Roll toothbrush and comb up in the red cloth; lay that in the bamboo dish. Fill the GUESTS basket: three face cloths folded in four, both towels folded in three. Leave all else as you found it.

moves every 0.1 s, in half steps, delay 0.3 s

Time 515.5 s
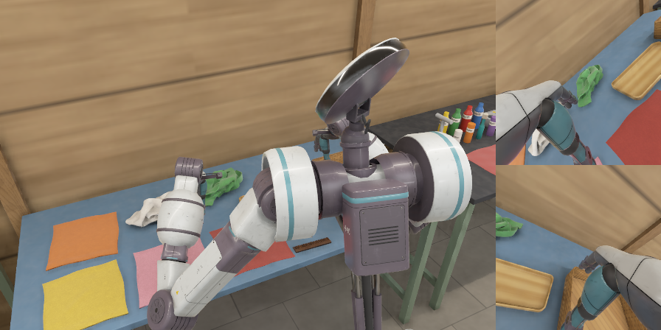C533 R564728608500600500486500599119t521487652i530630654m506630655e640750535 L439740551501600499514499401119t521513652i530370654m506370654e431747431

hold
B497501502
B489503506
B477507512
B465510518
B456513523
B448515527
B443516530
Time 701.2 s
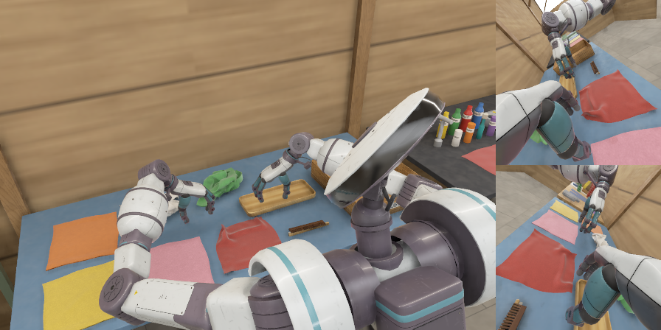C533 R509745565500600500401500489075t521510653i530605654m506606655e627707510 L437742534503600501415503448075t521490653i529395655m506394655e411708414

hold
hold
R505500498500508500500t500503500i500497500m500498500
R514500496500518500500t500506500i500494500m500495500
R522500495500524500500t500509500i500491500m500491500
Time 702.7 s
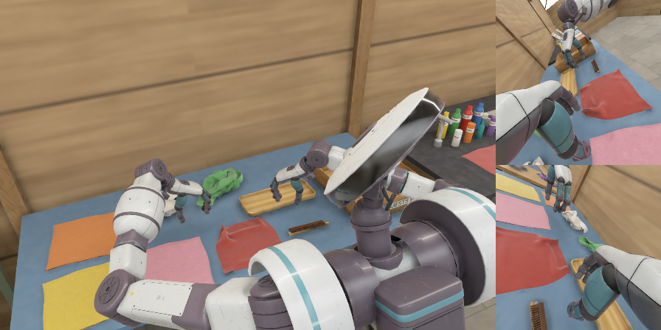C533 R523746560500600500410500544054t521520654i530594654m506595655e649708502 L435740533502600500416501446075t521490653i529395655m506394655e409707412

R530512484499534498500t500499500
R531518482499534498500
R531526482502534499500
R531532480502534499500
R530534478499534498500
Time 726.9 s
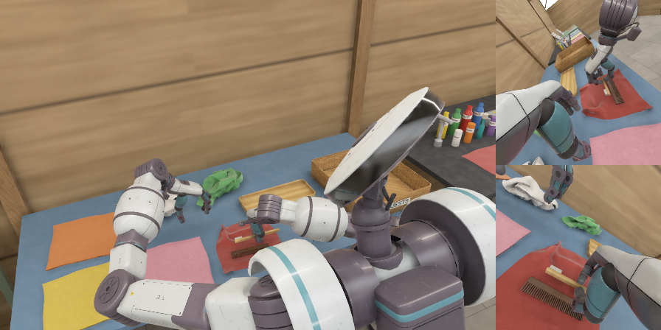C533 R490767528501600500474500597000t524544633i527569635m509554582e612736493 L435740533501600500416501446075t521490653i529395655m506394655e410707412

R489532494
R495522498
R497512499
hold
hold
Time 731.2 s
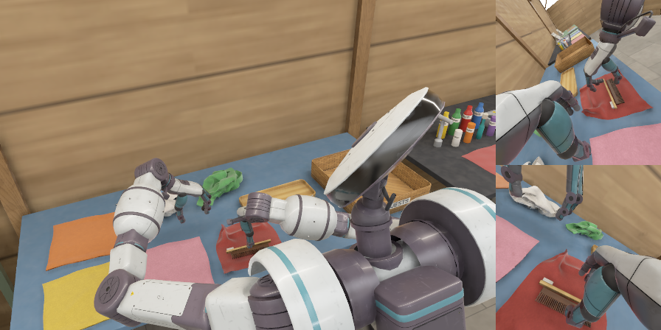C533 R483762525500600500475500597073t524506654i525618656m507580644e602735494 L435740533502600500416501446075t521490653i529395655m506394655e410707412

Ri501503499
hold
R504498498500496500500t500503501i501500500m500496500 L501500497t500497500i500501499m500503499
R510494498500490500500t500506502i500495500m500493500 L507500490500502500500t500493500i500505499m500507499
R517490495500482500500t500509501i500492500m500490500 L512500484500504500500t500490500i500508500m500510500
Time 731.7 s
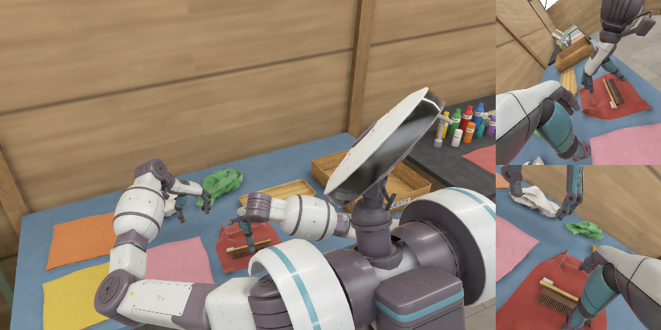C533 R483762525500600500475500597119t521486652i530626655m506630654e602735494 L435740533502600500416501446075t521490653i529395655m506394655e410707412

R524486494500474500500t500510501i500494499m500489500 L516502478500504500500t500489500i500510500m500511500
R527486492498470501500t500511500m500489500 L519502474500504500500t500491500i500510500m500505500
R529486492498468501500t500510500i500496499m500489500 L521504473501506502500t500498500i500505500m500505500
R529488492498466501500t500510500i500493500m500489500e559478511 L523506472498506501500t500498500i500504500
R527492492498466501500t500510500i500490500m500489500e559476511 L522508471498506501500t500501500i500501500m500501500
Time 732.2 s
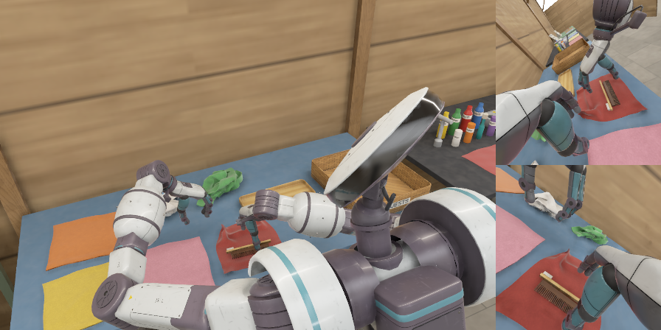C533 R487759524501600501460500592100t521497654i530616655m506618654e608734495 L438741529501600500415501448054t521479653i529404654m506406654e409708409

R527492492498466501500t500510500i500489500m500489500e556476508 L522508471500506500500t501492499i500506499m500502499
R526492491498466501500t500509500i500490500m500489500e554478504 L522510471500504500500t500499500i500501500m500501500
R526494491499466503500t500509500i500490500m500489500e552478503 L523510472500504500500t500497500i500502500
R526496491498466501500t500509500i500490500m500495500e550478504 L523510472500504500500t499502501i500498501
R526498491498466501500t500509500i500495500m500495500e545476504 L525512472497506499500
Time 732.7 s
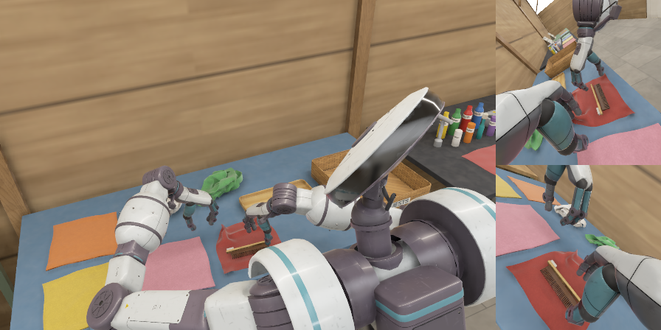C533 R494756522501600501433500574070t521512654i530604655m506601654e624728498 L444742521500600500412500453043t522474653i529411654m506409654e407710403

R525498493498468501500t500502500i500495500 L523514472t500501500
R523500492498466501500t500503500i500496500 L523514472500504500500
R522500490498466501500t500503499i500496499 L525512472500504500500
R522500490498466501500t500501500i500498500 L525514472500504500500
R522502490498466501500t500501500 L524518474499504498500
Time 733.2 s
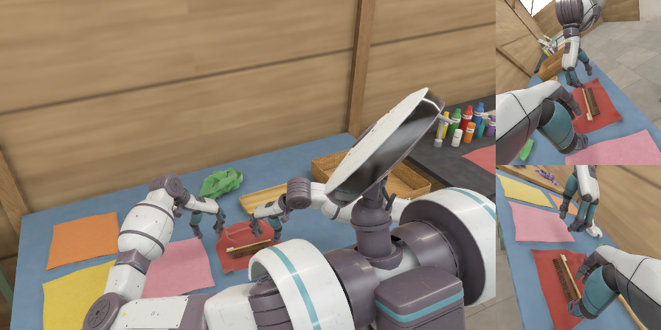C533 R501756519500600501413500549049t521523654i530593655m506591654e636722499 L450746513500600500410500456045t521475653i529410655m506410654e406712398

R523506492498466501500 L524522474499504498500
R520510491498466501500 L524526474500504500500
R520512491497466499500 L525528473500504500500
R519516489497466499500 L525530472499504498500
R518516490498466501500 L525532473500504500500
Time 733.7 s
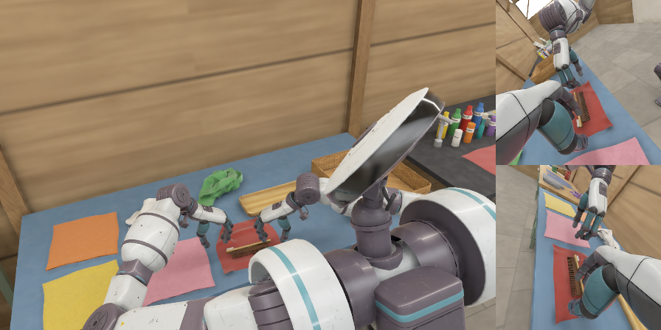C533 R507756516500600501402499518046t521525654i530590655m506591654e645716499 L457750505500600500409500460045t521475653i529410655m506410654e406715392

R518518492498466501500 L525536473500504500500e500508480
R518520490497468499500 L526536475
R516520491499470498500e500492504 L523534477500502500500
R512516493500474500500e500492504 L520530480
R509512496500482500500 L515522485499502498500
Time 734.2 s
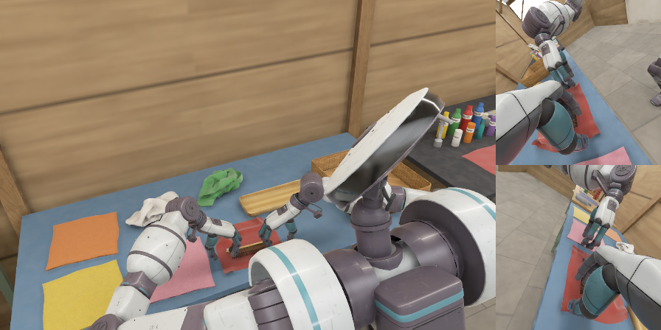C533 R512761513499600500401499486045t521525654i530590655m506591654e649713499 L464759498500600500407500463045t521475653i529410655m506410654e406718386

R507510495499488498500 L511516491
R503506497
hold
R500500500498500501500 L500500500
hold
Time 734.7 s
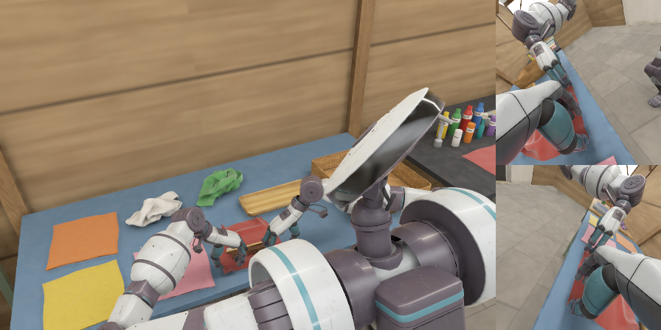C533 R515764512500600501405500468045t521525654i530590655m506591654e649712500 L468766494500600500407500464045t521475653i529410655m506410654e407721382

hold
R500506500 L500504500
R501512502501498497500 L499510503
R502518504 L499518503
R502522504500498500500 L498522505501498502500
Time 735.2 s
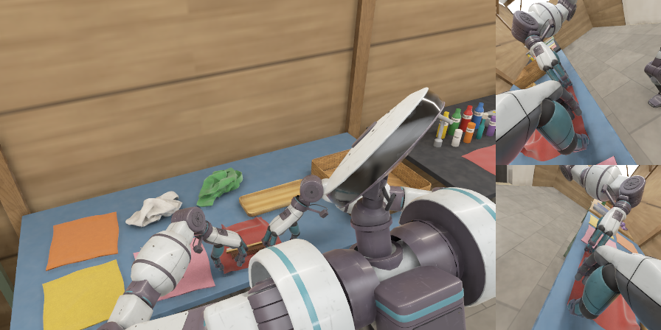C533 R515764512499600500405499467045t521525654i530590655m506591654e649712500 L468766494500600500407500464045t521475653i529410655m506410654e407721382

R501524502500496500500 L498524505
R501522502 L500522504
R501516502 L499516503
R501512502 L499510503500498500500
R501504502500498500500
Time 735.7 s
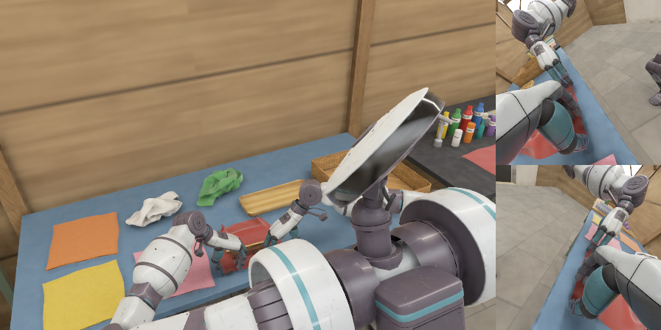C533 R515770512501600500406500465045t521525654i530590655m506591654e648714499 L468771495500600500407500463045t521475653i529410655m506410654e408723383

L500502500
hold
hold
R500504500 L500502500
R500508500 L500504500
R500510500 L500508500
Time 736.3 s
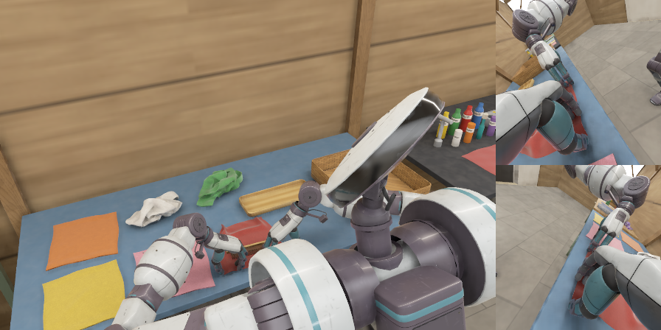C533 R516772513501600500407501464045t521525654i530590655m506591654e647715499 L468773496500600500407500463045t521475653i529410655m506410654e409724383

R502512499i500501500 L498510501
R503512501501500497500 L498510501i501499500
hold
R500510500
hold
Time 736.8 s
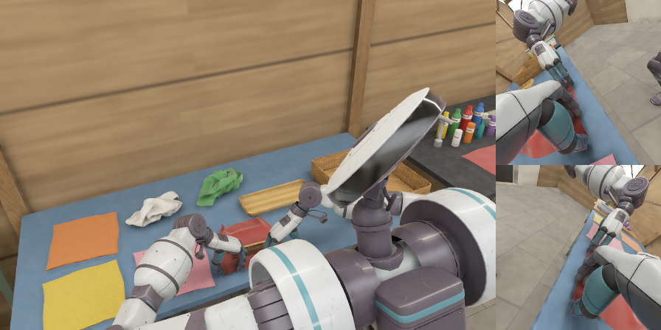C533 R515772513500600500407500464045t521525653i530590655m506590654e647715499 L468773496500600500407500463045t521475653i529410655m506410654e409724382

Rm500501501 Lm500499500
Ri500502500
Li500499500
Rt500501499
R503510501m500502501
R500510500t500505499i500498500m500497500 L500508500t500497500i500503500m500503500
R497510499t500504500i500496500m500496500 L503508501t500496500i500504500m500505500
R495510498m500496500 L505508502
R495510498t500502501i500496501m500496501 L506508504t500495500i500504500m500505500
R495510498t500503501i500497501m500496501 L506508504i500504500m500505500
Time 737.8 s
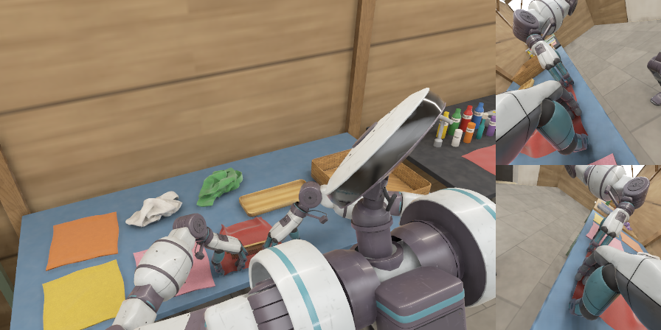C533 R515772512500600501407500464043t521526653i530590654m506590654e647715499 L468774496500600500407500462045t522475653i530410654m506410654e409724383

R495512498i500496500m500496500 L508508503t500496500i500503500m500505500
R495512498t500505500i500495500m500495500 L508510503t500495500i500504500m500505500
R495512498t500507499i500495500m500495500 L508508503t500495500m500505500
R495512498 L508510503t500494500i500503501m500505500
R495510498t500506499i500495500m500495500 L508510503t500494500i500503501m500505500
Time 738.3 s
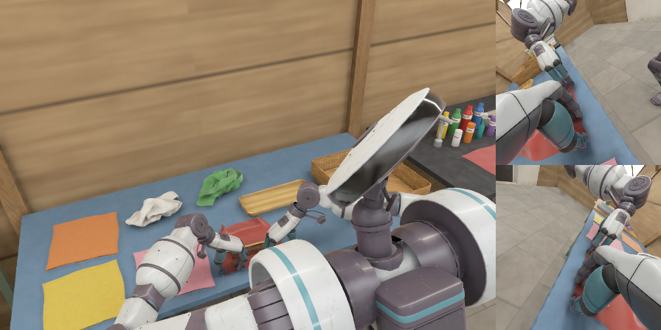C533 R514772512500600500407501464033t522530654i530583655m506583654e646716499 L469774496499600500407499463034t521471653i530416654m506417654e410724384

R495510498t500504500i500496500m500496500 L509510505t500493499i500504500m500505500
R495512498i500496500m500496500 L508510503t500493499i500505500m500505500
R497512499t500503500i500496500m500496500 L505508502t500493499i500504500m500505500
Rt500505500i500496500m500496500 L503508503i500504500m500505500
R500510500i500496500m500496500 L501510502t500496500i500504500m500505500
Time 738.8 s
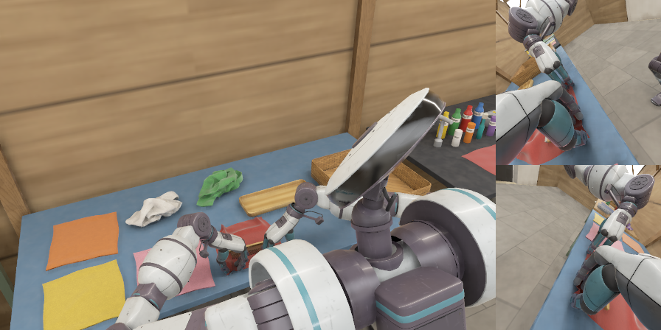C533 R512772511501600500407501464018t522537653i529576654m506575654e644716499 L471773497499600500407499463023t521467654i530423654m506425654e410725385

Rt500505500i500495500m500496500 L500510500t500496500i500504500m500505500
Rt500505500i500495500m500496500 Lt500496500i500504500m500505500
R503512501t500506500i500495500m500495500 Lt500495500i500504500m500505500
Rt500506500i500494500m500495500 Lt500494500i500504500m500505500
Rt500506500i500494500m500495500 Lt500493500i500504500m500505500
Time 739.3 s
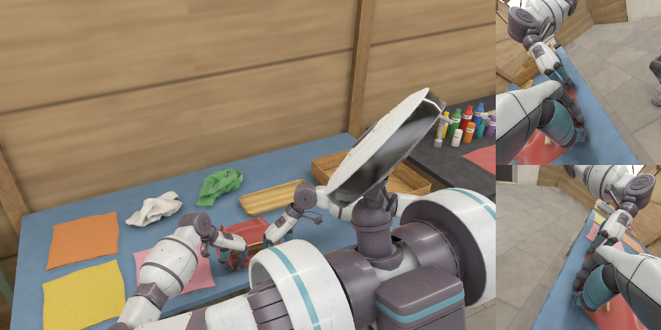C533 R511772511501600500407501464009t522541653i529571655m506570654e643717500 L472773497499600500407500463010t522461653i529429654m506432655e411725385

Rt500507499i500494499m500495500 Lt500492499i500505500
Rt500508499i500494499m500496500 Lt500491499i500505500
Rt500505499i500496499m500499500 Lt500491499i500505499
Rt501518494i500488496m500495497
R501512502t503531488i499479491m501490495 Lt501489497i500506498m500503498
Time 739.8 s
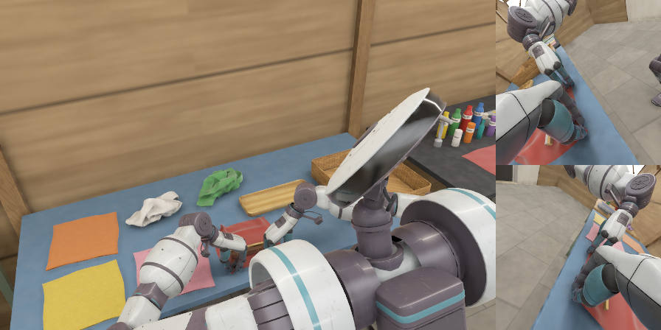C533 R512772511501600501407501464000t522546654i529565656m506564655e644716500 L472773497499600500407499463000t521457654i529435655m506439655e411725385

Rt504539483i498474488m501487493 L500510500t502476492i499514495m501507496
Lt504464485i499522490m501511493
Lt505462483i498524489m502512493
hold
Li499520490
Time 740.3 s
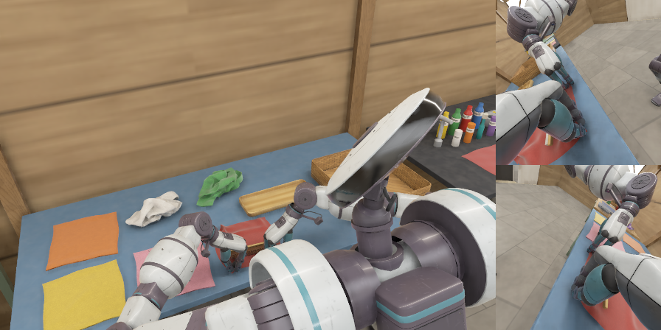C533 R512772511501600501407502464000t521550654i530559654m505562654e644716500 L472773497499600500407499463000t521455654i530438655m505438655e410725385

L500508500m499513493
hold
hold
hold
R499506503498500501500 L499506503497500499500
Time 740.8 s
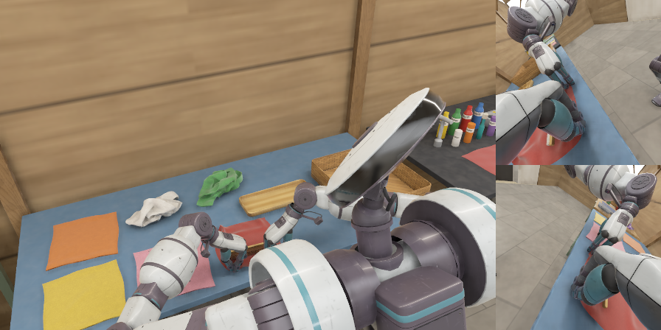C533 R512772511501600501407502464000t521550653i531560654m504561654e644716500 L472773497499600500407499463000t521451653i530441654m508438655e411725385

R497502503496500500500 L497502503495500498500
R496498506493502499500 L498496505494500496500
R498492505490502498500 L498490505491500495500
R498486505490500498500 L497486503491500495500
R497484503490500498500 L500486504491500495500
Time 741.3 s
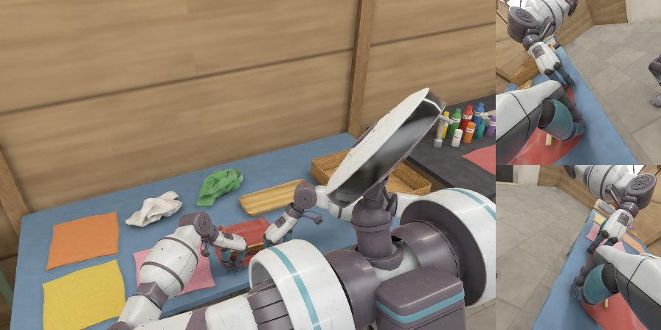C533 R511772511502600499407501464000t520550653i531560654m504561654e643717500 L472773497500600498407499463000t520451653i530441654m505438655e411725386

R497486503490500498500 L500488504490500498500
R500490504492500497500 L500490504492500497500
R499494503495500498500 L497492503494500496500
R498496501495500498500 L498494501495500498500
hold
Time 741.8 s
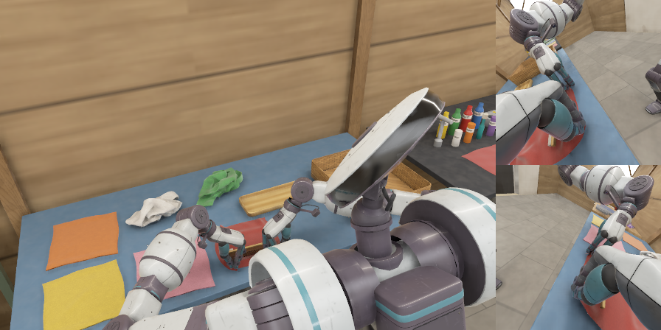C533 R511769512504599490407500464000t520551653i531560654m504561654e640716501 L472770498504599491407500463000t520450653i530441654m505438655e411724391

hold
L500502500
hold
R501500502
R500496504497502497500 L499498503495500498500
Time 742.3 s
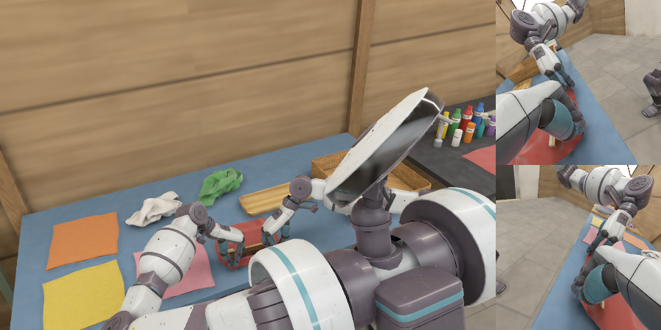C533 R511767512505599487407500464000t520551653i531560654m504561654e639716502 L471768499506599487407500463000t520450653i530441654m505438655e412724392

R496492506491502495500 L497494508489500496500
R494490511486502493500 L495492513487500495500
R493490514483502492500 L496492515483502492500
R494490516483502490500 L493492518481502491500
R492492517481502491500 L494492520479502492500
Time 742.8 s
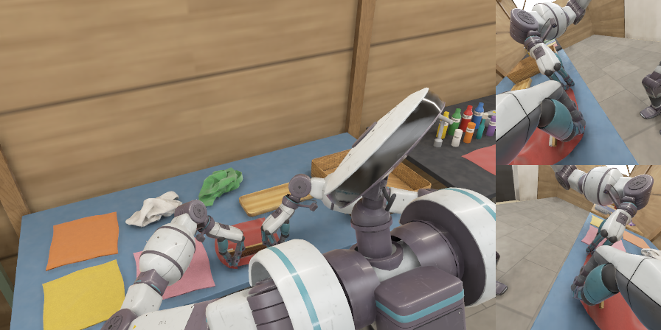C533 R510766513506598484406500465000t520551653i531560654m504561654e638715503 L471768499507598483407500463000t520450653i530441654m505438655e412724395

R491492519481502491500 L492492521480502494500
R490494522483500490500 L491494524482502493500
R491496524483500490500 L489496525481502491500
R489496525481502491500 L489498525481504491500
R489498525481502491500 L490498526482504493500
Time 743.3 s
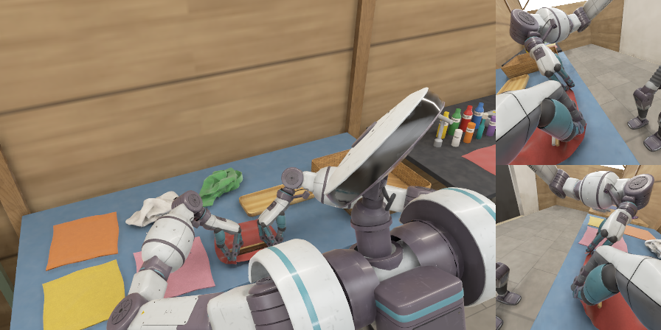C533 R509763516514593467406502467000t521551653i531560654m504561654e629715506 L470765503514593466407501465000t519450653i530441654m505438655e416722406

R490500526483502490500 L488500527482502493500
R489504525483502490500e455492511 L488502527483502492500
R489506525483502492500e454492509 L490506526483502492500
R490508526485500491500 L490510526484502494500
R491510524488500492500 L490510526484502494500
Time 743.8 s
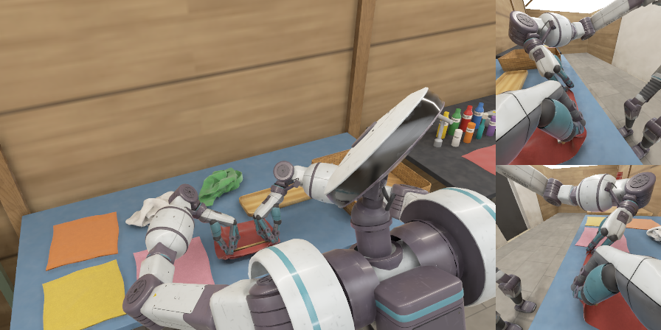C533 R506762522521584450406504467000t521551653i531561654m504561654e617714508 L467764510521584450406503466000t519450653i530441654m505438655e423720420

R492512521488502492500 L490512522487502495500
R493510518490502493500 L493512518489500496500
R493508514494500496500 L495508513493500499500
R495506509497500497500 L497506508496502500500
R499504503
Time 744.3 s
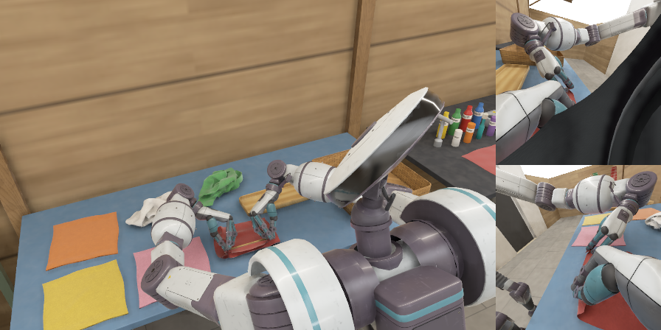C533 R504764528526574438406506468000t521551653i531561654m504561654e604713509 L464766516526574438406506467000t519450653i530441654m505438655e432717435

hold
R500502500500500500500 L500500500500500500500
R500500500
hold
hold
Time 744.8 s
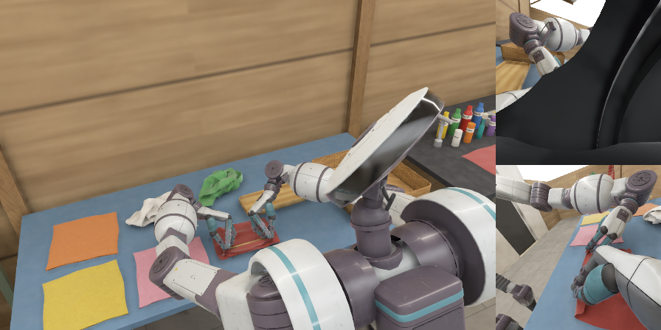C533 R503765530527571435406507468000t521551653i531561654m504561654e599713510 L464767518527571435406506467000t519450653i530441654m505438655e436715439

R500496500 L500496500501500502500
R500492500503498501500 L500492500503500501500
R499488503505498502500 L499488503505500502500
R499486503506500504500 L499484503508500503500
R499482503506500504500 L499482503508500503500
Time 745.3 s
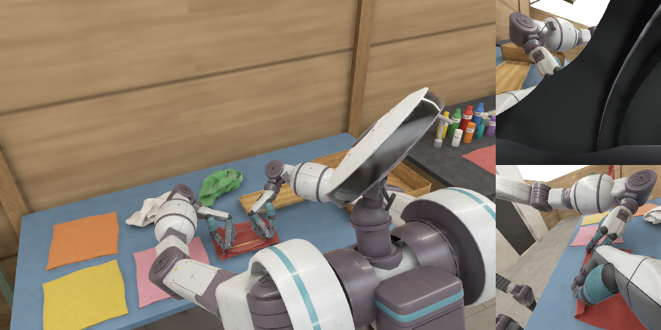C533 R503765530527571436406507467000t521551653i531561654m504561654e599713510 L464766518527571435406505467000t519450653i530441654m505438655e436715439

R500482504506500504500 L497484503507500501500
R496482506506500504500 L498484505507500501500
R496484506508500503500 L497484508508500503500
R497484508508500503500 L497484508508500503500e484488494
R497484508506500504500 L497484508508498503500e487488495
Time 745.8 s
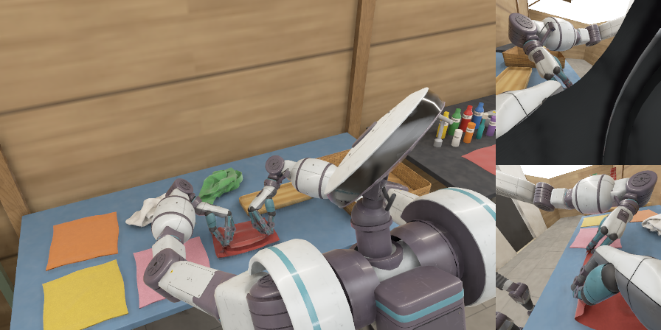C533 R502761532525576440406506467000t521551653i531561654m504561654e602711510 L463762519525576440406506468000t519450653i530441654m505438655e433715437

R497486508506500504500 L494488507505498502500e492492497
R497488508505500502500 L497488508505500502500
R499494507504500500500 L498494505
R496494506503500501500 L498494505503500501500
L497496503503500501500
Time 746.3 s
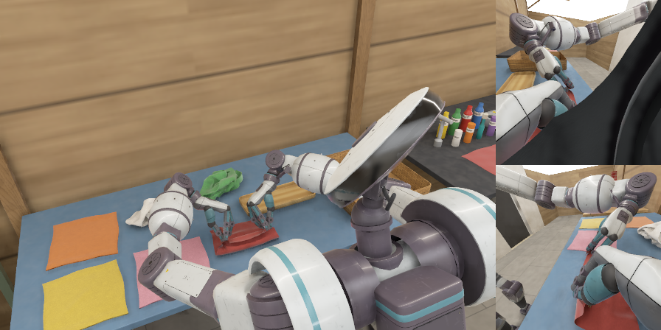C533 R501756534523581445406505467000t521551653i531561654m504561654e603709512 L462758522523580445406505467000t519450653i530441654m505438655e430712436

hold
hold
hold
R500498504503500501500 L500498504501500502500
R496496511505500502500 L496496511503500501500
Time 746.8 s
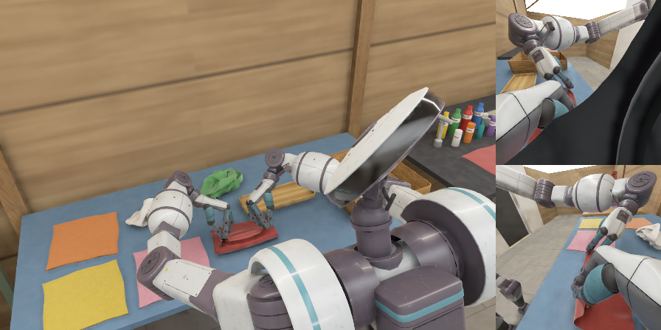C533 R501756535523581447406505468000t521551653i531561654m504561654e603708512 L462757523523582447405505468000t519450653i530441654m505438655e429712436

R493494514505500502500 L494496516505500502500
R492496517505500502500e494486507 L495496518505500502500
R491498519507500501500 L493498518505500502500
R493498523507500501500 L491498519506500504500
R492502521505500502500 L490500522
R491502519503500503500 L490502522503500503500
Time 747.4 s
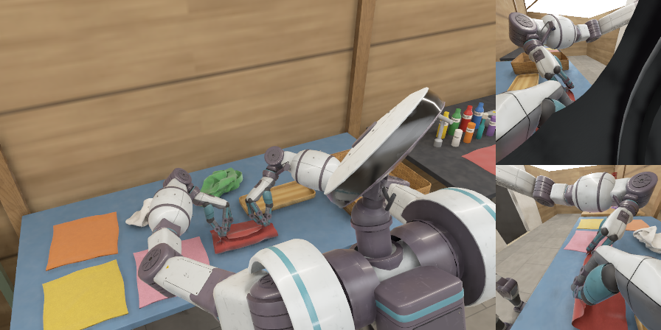C533 R499755538521584450405505468000t521551653i531561654m504561654e602706513 L461756526521584450405505468000t519450653i530441654m505438655e430710438

R491504519503500503500 L493506518503500503500
R492504517 L494506516
R495504513503500501500 L495504513503500501500
R495502509 L496502511
R498502505502500499500 L498502505
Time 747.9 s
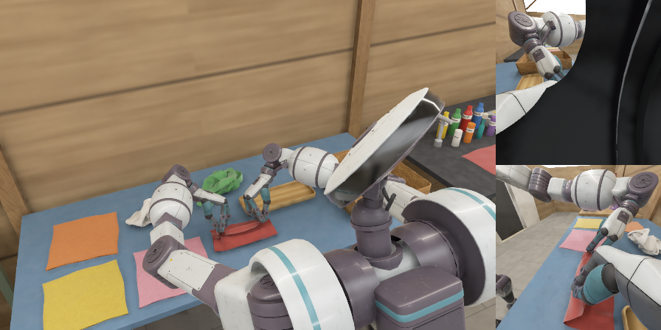C533 R497755544520586453405504468000t521551653i531561654m504561654e598705514 L458757531520586453405504468000t519450653i530441654m505438655e433707442

hold
hold
hold
hold
R498502505 L498502505502500499500
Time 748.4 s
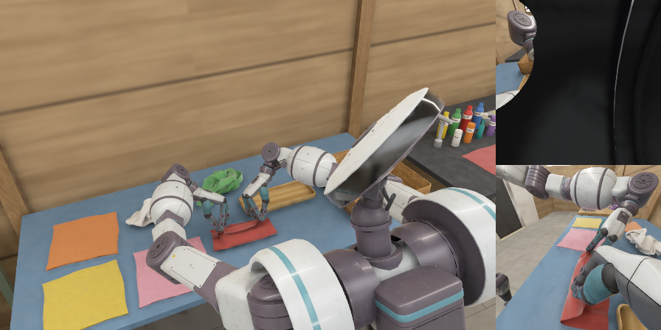C533 R496756546520587454405504468000t521551653i531561654m504561654e596704514 L457758534519586454405504468000t519450653i530441654m505438655e435706445

R496504511501500502500 L496504511503500501500
R493506514503500501500 L494506516503500501500
R492508517503500501500 L492508517505500502500
R492512517505500502500 L495510518505500502500
R494514516507500501500 L494514516506502504500
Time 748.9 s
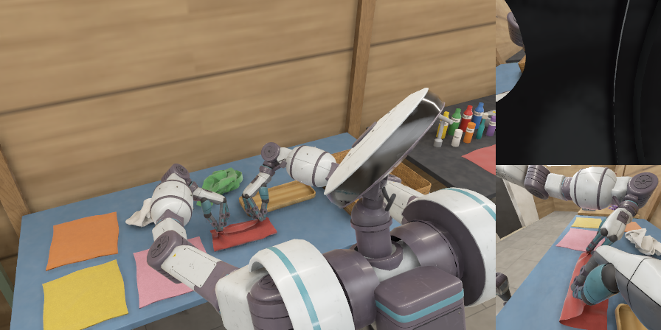C533 R495756547519587455405504468000t521551653i531561654m504561654e595704514 L457758535519587455405504468000t519450653i530441654m505438655e435705446

R495516513506500504500 L495516513508500503500
R494516511506500504500 L496514511508500503500
R496514506 L496514506
R497508503504500500500 L498508505503500501500
hold
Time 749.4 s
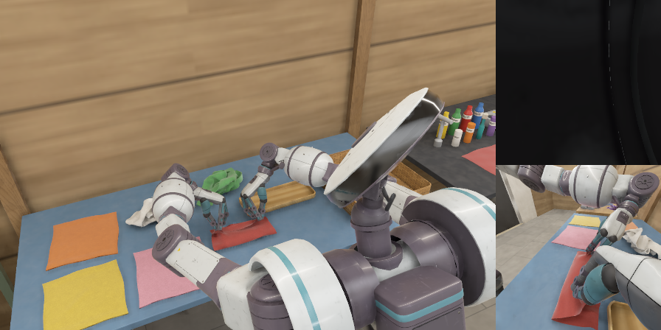C533 R494760551517589458405503468000t521551653i531561654m504560654e591704513 L455761539517590459405504468000t519450653i530441654m505438655e438704449

hold
L500500500
hold
hold
hold
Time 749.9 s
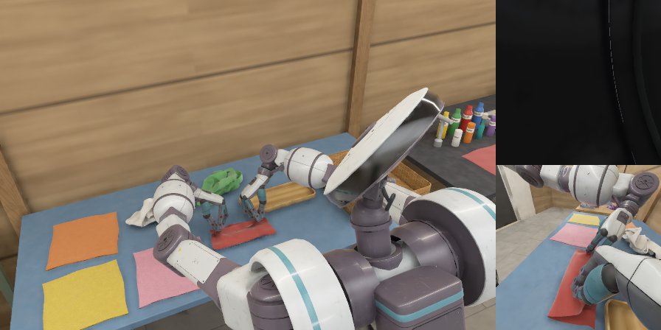C533 R493762553517591461405504468000t521551653i531561654m504560654e591704513 L455763541517591461405504469000t519450653i530441654m505438655e439704449

R504494494503500501500 L504494494503500501500
R506486484506500504500 L506486484506500504500
R511480475507502506500e552502503 L508480474509500505500
R512478468509502505500 L512478468510500502500
R515482465511500504500 L516482462510500502500e454520440
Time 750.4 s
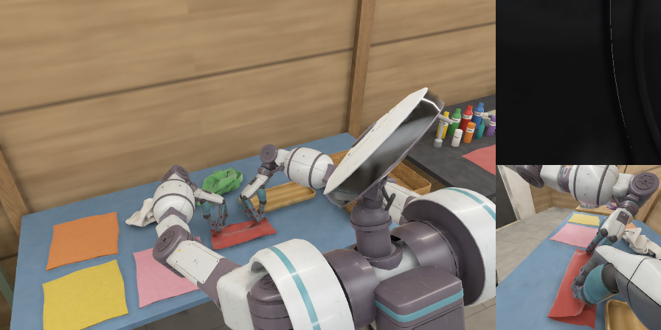C533 R493762552517591462405504468000t521551653i531561654m504560654e592704513 L455763540516591462405504469000t519450653i530441654m505438655e438705448

R517490460511500504500 L517490460511498504500
R519494459510500507500 L517494460511498504500
R519494459510500507500 L516494458512500503500
R519496459511500504500 L518496457512500503500
R516500458511500504500 L518500457512500503500
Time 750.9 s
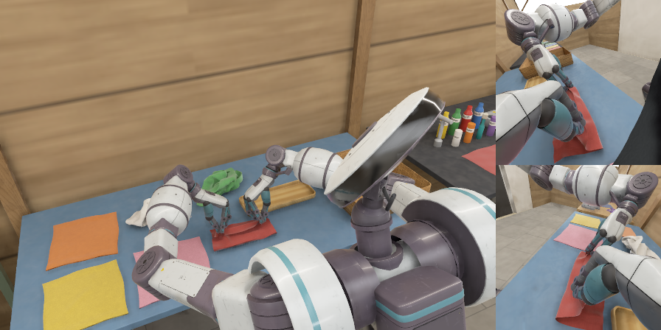C533 R496757544513595471405503469000t521551653i531561654m504560654e608706513 L458759532511595471405502469000t519450653i530441654m505438655e426710433

R515506459511500506500e550506489 L517506460512500503500
R516512462511500506500e550506489 L516512462511500504500
R516516467511500506500e543508488 L515516465510500502500
R513518470509500505500 L513518470510500502500
R510514478506500504500 L508512479508500503500
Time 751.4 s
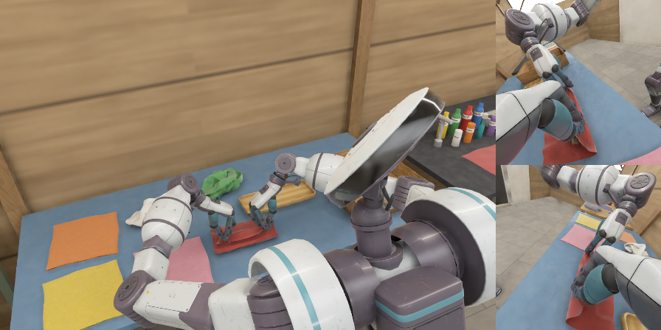C533 R501757533508598482405502469000t521551653i531561654m504560654e623708510 L463759521507598482405501469000t519450653i530441654m505439655e417716416

R508512483503500503500 L506510484504500500500
L501506493502500499500
L501504497
hold
hold
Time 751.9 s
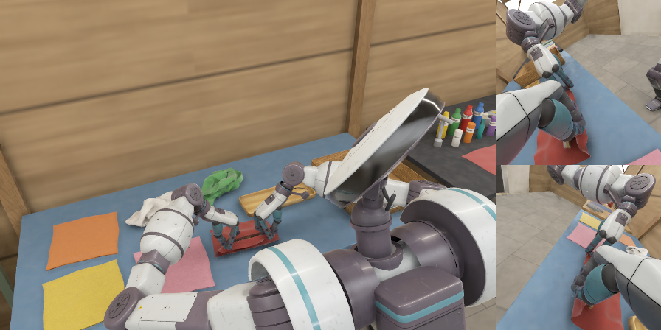C533 R504761526504599490405501470000t521551653i531561654m504560654e632710507 L466762514504599490405501469000t519450653i530441654m505439655e414719407

hold
hold
hold
hold
hold
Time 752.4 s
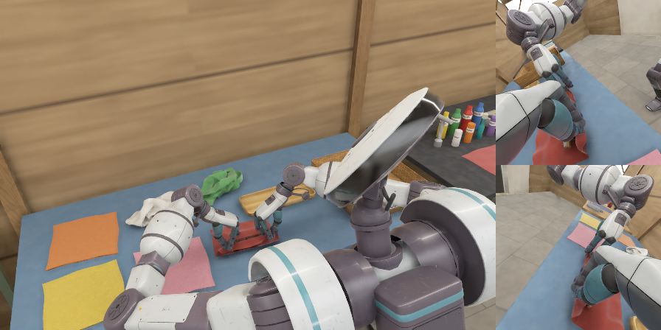C533 R504761526504599490405500470000t521551653i531561654m504560654e632710507 L466763514504599490405501469000t519450653i530441654m505439655e414719406

hold
hold
hold
hold
hold
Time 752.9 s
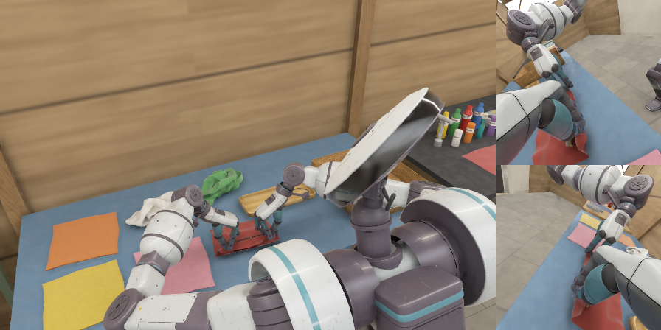C533 R504761526504599490405500470000t521551653i531561654m504560654e632710507 L466763514504599490405501469000t519450653i530441654m505439655e414719406

hold
hold
hold
hold
hold
